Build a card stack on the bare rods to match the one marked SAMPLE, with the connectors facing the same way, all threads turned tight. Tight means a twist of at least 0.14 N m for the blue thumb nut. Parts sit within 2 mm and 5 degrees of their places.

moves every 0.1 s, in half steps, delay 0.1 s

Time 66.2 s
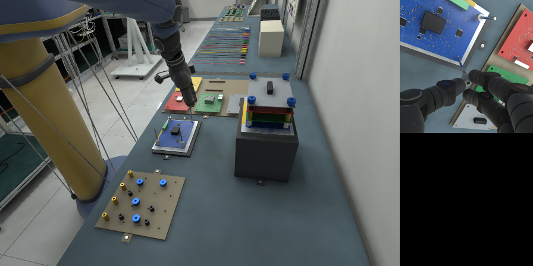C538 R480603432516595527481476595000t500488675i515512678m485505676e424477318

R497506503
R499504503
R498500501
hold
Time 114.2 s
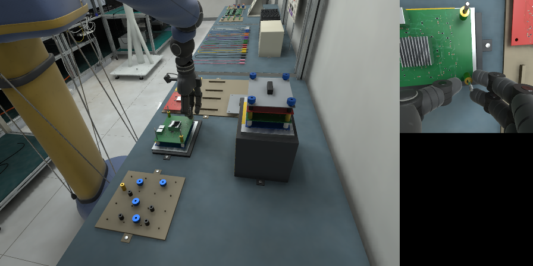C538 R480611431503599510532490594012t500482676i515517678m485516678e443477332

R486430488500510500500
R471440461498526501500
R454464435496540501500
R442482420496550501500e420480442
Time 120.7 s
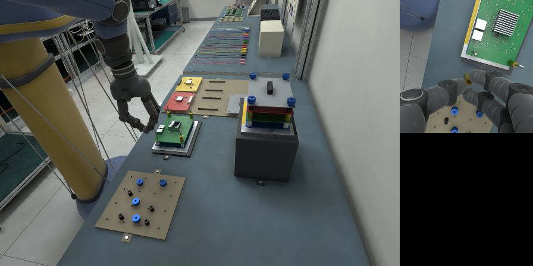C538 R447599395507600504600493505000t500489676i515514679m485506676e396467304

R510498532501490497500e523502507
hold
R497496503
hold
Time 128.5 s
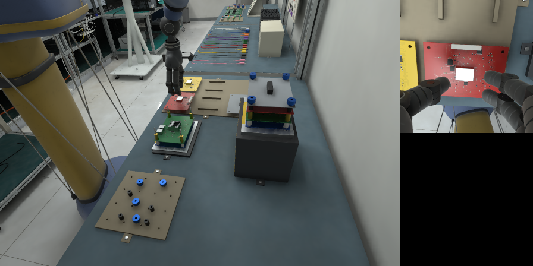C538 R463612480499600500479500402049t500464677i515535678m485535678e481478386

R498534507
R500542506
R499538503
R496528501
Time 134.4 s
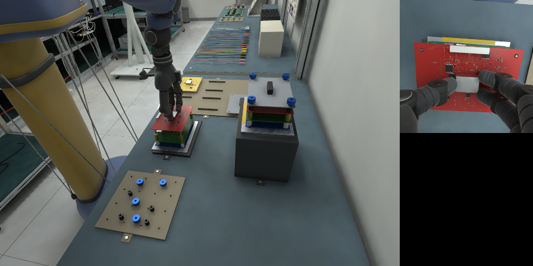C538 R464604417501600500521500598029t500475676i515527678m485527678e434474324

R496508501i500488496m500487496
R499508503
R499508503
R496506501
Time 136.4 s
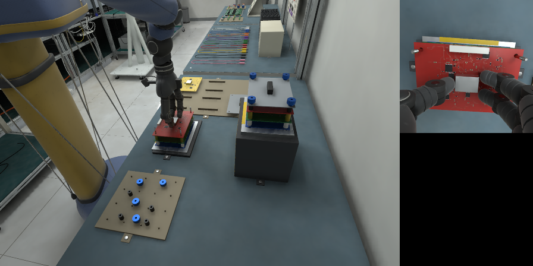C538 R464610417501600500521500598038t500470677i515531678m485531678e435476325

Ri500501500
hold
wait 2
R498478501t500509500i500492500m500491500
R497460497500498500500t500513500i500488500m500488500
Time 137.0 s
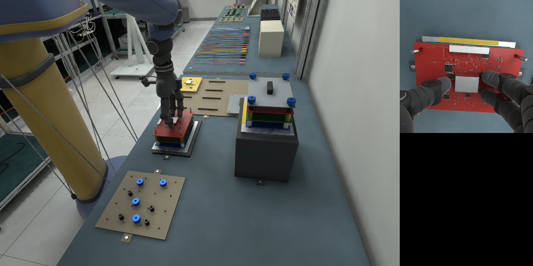C538 R464610417501600500521500598043t500466677i515532678m485533678e434475325

R488448475502484499500t500513500i500488500m500488500
R477450449500470500500t500502499i500499499m500498499
R468464422500456500500t500507498i500495499m500494499
R462484409500446500500t500502500i500499500m500499500e397472441
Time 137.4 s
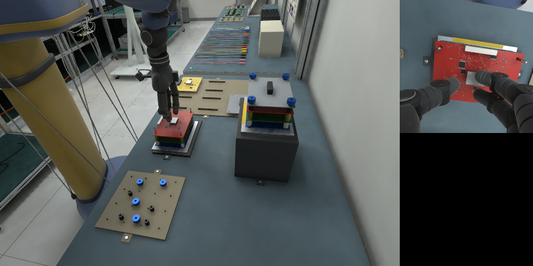C538 R461600409502600501505499600022t500478677i515522678m485522678e421469315

R460494404500444500500t500507498i500494499m500495499e387478442
R462496401500442500500t500510497i500492498m500493498e383484450
R462498401499442503500t500499500i500501500m500500501e387486455
R462498403498442501500t500502500i500498500m500498500e386486461
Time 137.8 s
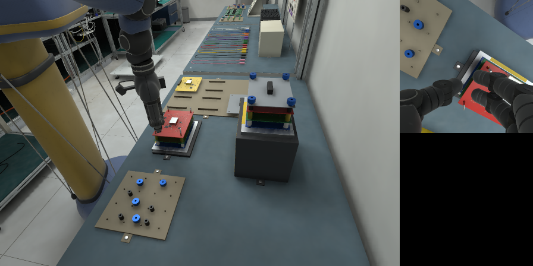C538 R453599387501600501463499593006t500487674i515516676m485516677e397465304

R461498399500440500500t500495503i500501502m500501502
R461498399500440500500t500502500i500499500m500498499
R459496400500442500500t500497501i500500501m500501500
R462496401497442499500
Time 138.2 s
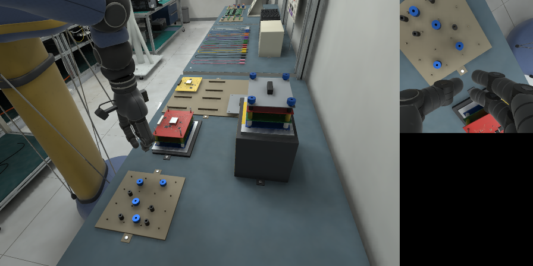C538 R445599365500600501426499567009t500484676i515516677m485516678e372462298

R462498401497442499500m500501501
R464502402499442498500e408494496
R465520412500448500500e430496498
R470540428500456500500e462498500
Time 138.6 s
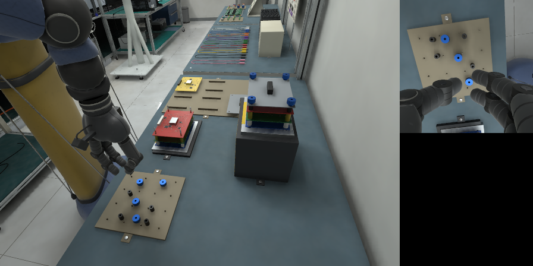C538 R437601343500600501405500530012t500482676i515517678m485517678e354460296

R482558451497470499500e497498499
R488568475497484499500e523506501
R492558490
R495542497499498498500
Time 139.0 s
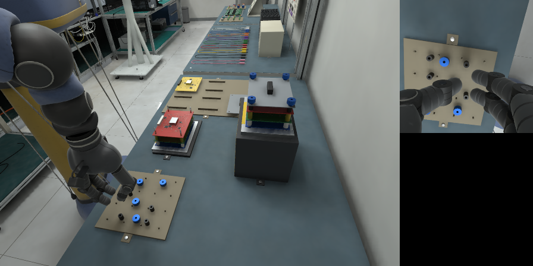C538 R433614333499600501401499511012t500482676i515517678m485517678e356461296

R496520501
R497504503
hold
R499496503500500500500
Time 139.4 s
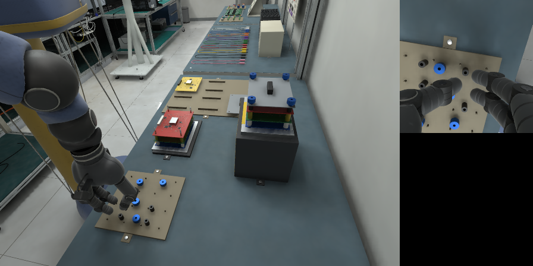C538 R433618332500600501401500511012t500482676i515517678m485517678e358461296

hold
R501498502
R500504500
R499512498
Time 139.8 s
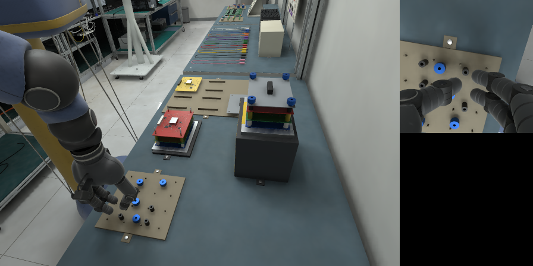C538 R434619333500600501401500511012t500482676i515517678m485517678e359461296

R499522498
R499526498
R497524499
R498516501
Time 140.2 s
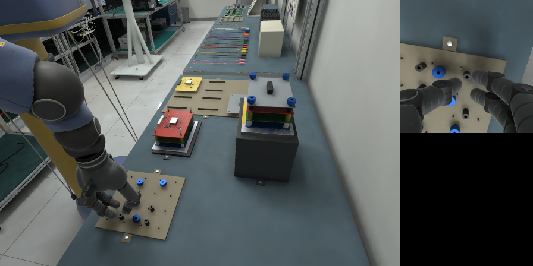C538 R434624332500600501401500511012t500482676i515517678m485517678e363462297

R499506503
hold
hold
R498498501t500503500i500496500m500495500
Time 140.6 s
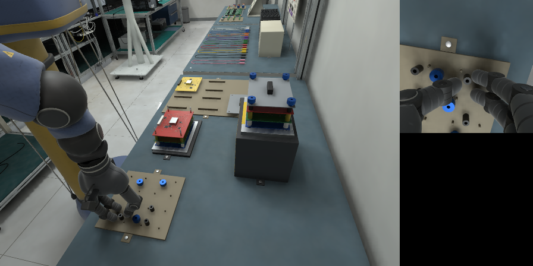C538 R434626332500600501401500511012t500482676i515517678m485517678e364462297

R498498501t500504500i500495500
Rt500504500i500495500m500494500
Rt500504501i500494500m500494500
Rt500499500i500499500m500494500
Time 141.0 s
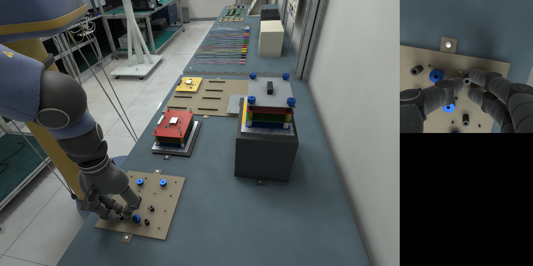C538 R434626332500600501401500511005t500485677i515513679m485512678e364462297

Rt500502499i500497499m500499499
Rt500505497i500495497m500498498
Rt500508497i500493497m500497498
Ri500494497m500497498
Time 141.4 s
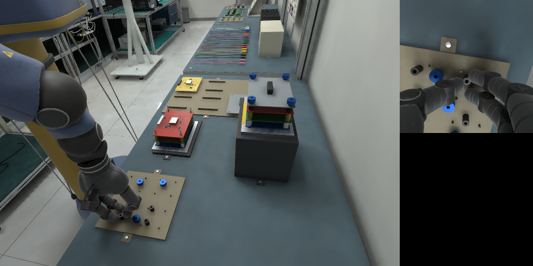C538 R434626332500600501401500511001t500486676i515512678m485508677e364462297

Rt500507498i500493498
Ri500492497
Rm500499500
Rt500505498
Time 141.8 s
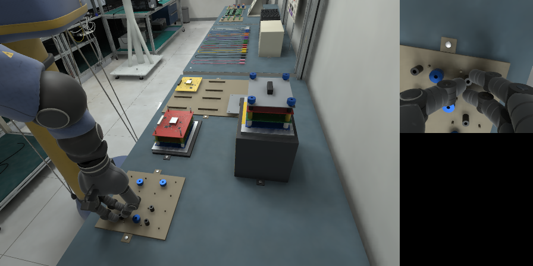C538 R434626332500600501401500511000t500488676i515513679m485505675e364462297

R499494503
R499480503
R499462503
R499440503
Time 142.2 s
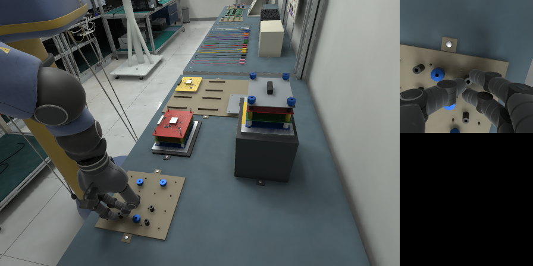C538 R434622332500600501401500511000t500488676i515513679m485505676e361462296

R499426509
R504424526
R509434548499500503500e494504502
R514448569499502504500
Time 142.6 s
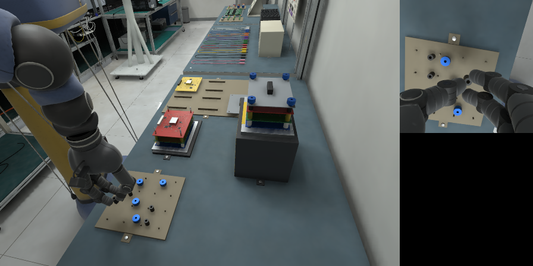C538 R435607337500600500401500511000t500488676i515513679m485504676e354460296

R518462582499502504500
R520474592497502505500
R519482597
R520488601499502504500
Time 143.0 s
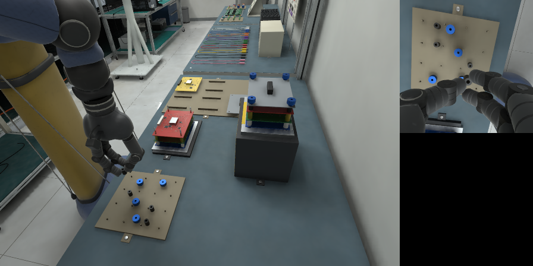C538 R439601356498600499401498513000t500488676i515513679m485504676e368462297

R518494601499502504500
R519498603499502504500
R519498605499502504500e615512530
R519496605499502504500e617512538
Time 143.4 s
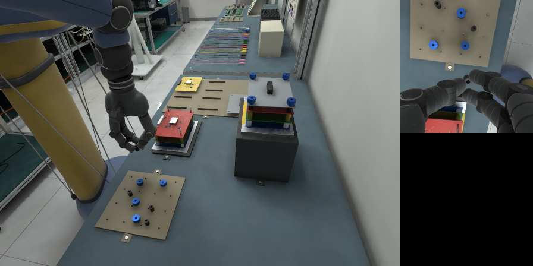C538 R443601378495600498401495514000t500488676i515513679m485504676e392465302

R521496603499502504500e612514541
R516498602499502504500e610514546
R516496594499502504500
R513496573
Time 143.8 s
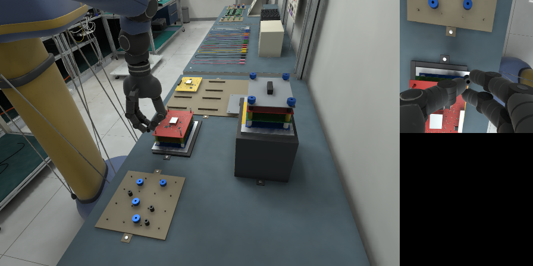C538 R448601400492600497402492516000t500488676i515513679m485504676e417468313

R507498548
R502498525
hold
hold
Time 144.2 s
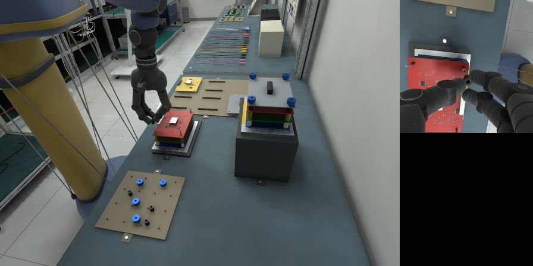C538 R449601406491600497402492516000t500488676i515513679m485504676e424469317

hold
Rt500504498i500490496
R500500500
R501502496
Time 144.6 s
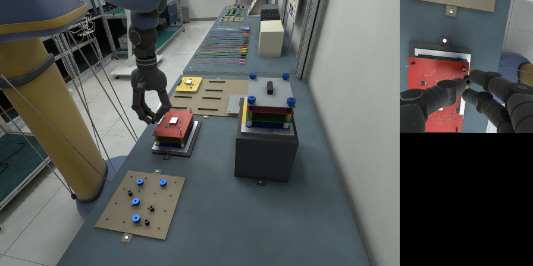C538 R449601406491600498402492516000t500488676i515513678m485504676e424469317

R500502494
R498504494
R498506494
R499506496
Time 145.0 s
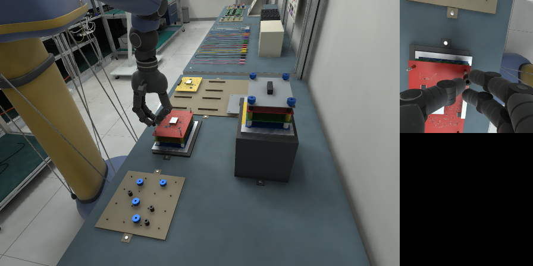C538 R450603404491600498402492516000t500488676i515512678m485504676e422470316

R498506501
R498508501
R498508501
R499508503
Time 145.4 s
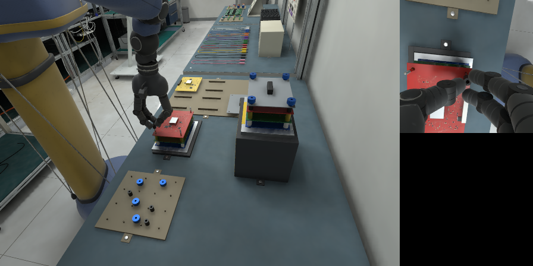C538 R450605404491600498402492516000t500488676i515512678m485504676e423471316

R497508503
R497508503
R499508503
R498508501
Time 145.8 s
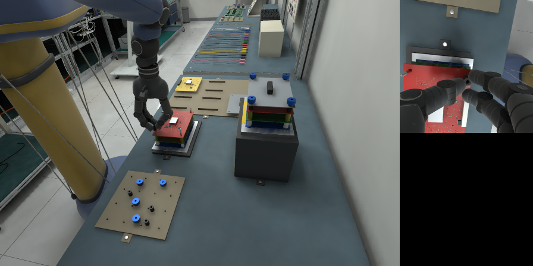C538 R450607404491600498402492516000t500488676i515512678m485504676e423472317

R498508501
R498508501
R499508503
R499506503
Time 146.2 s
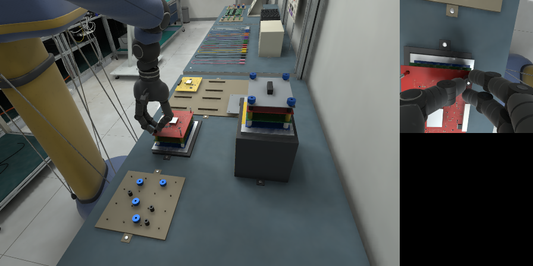C538 R450610404491600498402492516000t500488676i515512678m485504676e424473317

R499502503
hold
hold
Rt500503499i500493497
Rt500501500i500498499
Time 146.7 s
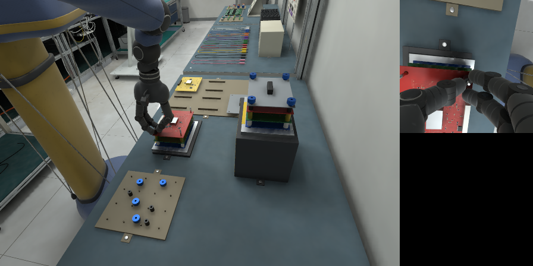C538 R450610404491600498402492516000t500488676i515512678m485504676e424473317

Rt500499500i500501500m500501500
Rt500498500i500502500m500503500
R496498501t500497500i500503500m500504500
Rt500496499i500503499m500505500
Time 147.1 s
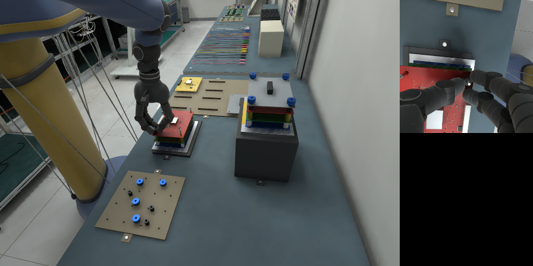C538 R450610404491600498402492516003t500485676i515515679m485507676e424473317

Rt500497500i500503500
Ri500501500m500506501
Rm500506502
Rm500506502
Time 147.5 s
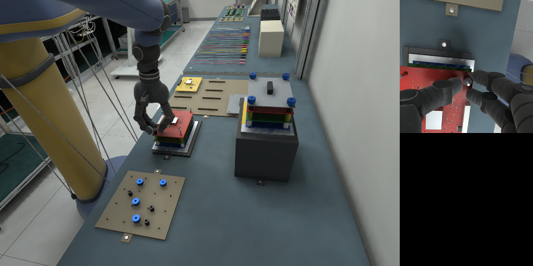C538 R450610404491600498402492516010t500482676i515517678m485513676e423473317

Rt500499500
hold
hold
R499478503m500501500
R497458497500496500500e486478490
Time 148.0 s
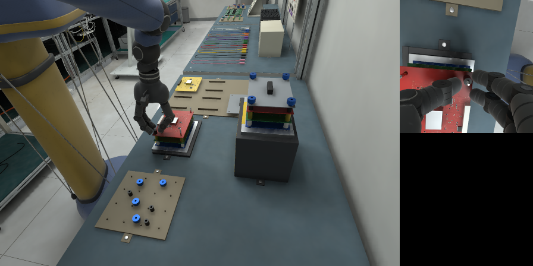C538 R449610404491600498402492516012t500482676i515517678m485516678e423473317

R489448472500478500500e460468473
R478448444501458497500e426466459
R471466425503444497500e400476451
R468486414503436497500e385486449
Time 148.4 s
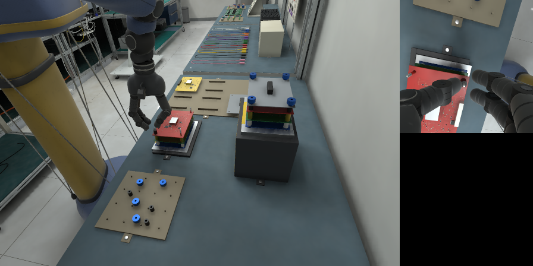C538 R447600395493600497400493494013t500482676i515517678m485517678e409466309

R469496411503434497500
R473498416503438497500
R473498418503438497500
R471496417503438497500
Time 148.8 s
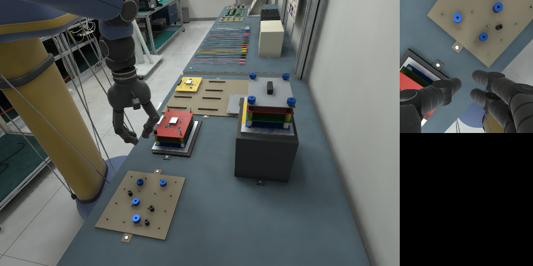C538 R441599376497600497414496448013t500482676i515517678m485517678e384464300

R471498417503438497500
R471512417503438497500
R472530421504442499500
R478552440504454499500
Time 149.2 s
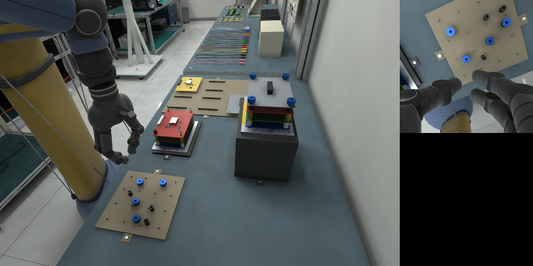C538 R436602357499600499447499415013t500482676i515517678m485517678e364461297

R488568464502472499500
R493566483500486500500
R497550497
R496528501
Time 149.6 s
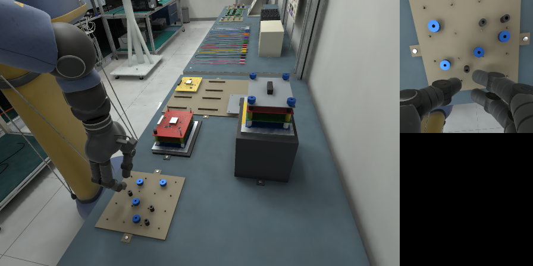C538 R433616350499600500464500407013t500482676i515517678m485517678e367462297

hold
hold
R499496503
hold
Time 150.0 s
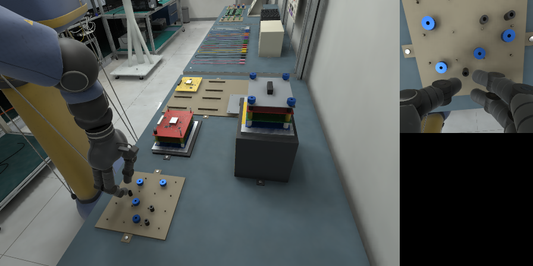C538 R433618350499600500464500407013t500482676i515517678m485517678e368462297

hold
hold
R499496503
R499496503
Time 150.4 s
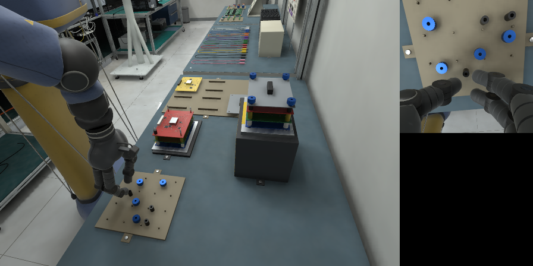C538 R433618350499600500464500407013t500482676i515517678m485517678e368463297

hold
hold
R499506503
R499514503
R501522502
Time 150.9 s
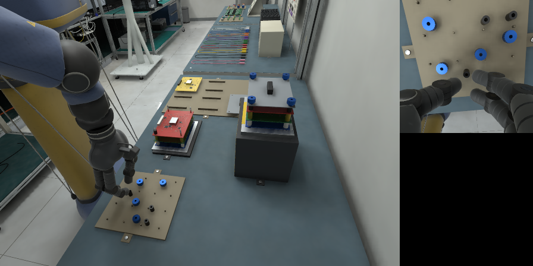C538 R433620350499600500464500407013t500482676i515517678m485517678e369463297

R501526502
R497522503
R497516503
hold
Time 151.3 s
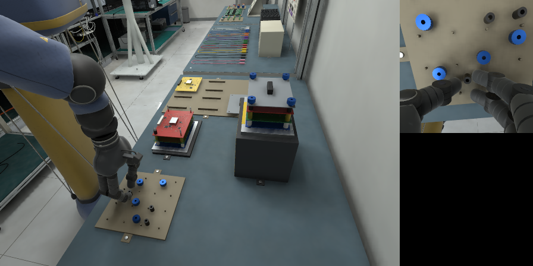C538 R434626350499600500464500407013t500482676i515517678m485517678e373465298

hold
Rt500503500i500495499m500497500
R498498501t500504500i500494499m500496500
Ri500494500
